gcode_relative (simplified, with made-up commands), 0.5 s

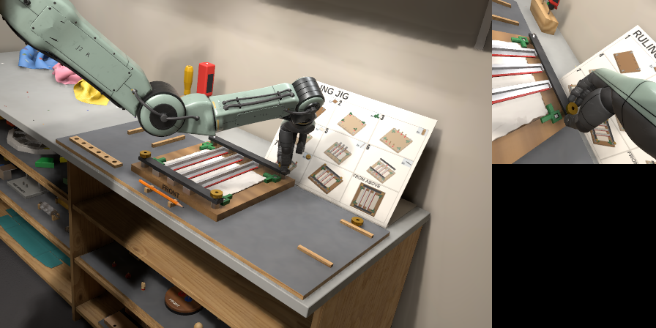R 719 -253 839, -1 -1 -100, 82 57 -1, 30, tips 20 31 148, 31 80 149, 8 81 150, -13 49 79. Base. Camera -349 -937 1406, 72 55 -42, 65 -75 12

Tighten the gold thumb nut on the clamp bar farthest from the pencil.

G91 G1 X-0.7 Y0.4 Z-0.1 A0.0 B0.0 C-4.5 S22.1
M100 (thumb) -0.2 4.1 0.0
M100 (index) 0.0 -2.6 0.0
M100 (middle) 0.0 -5.8 0.0
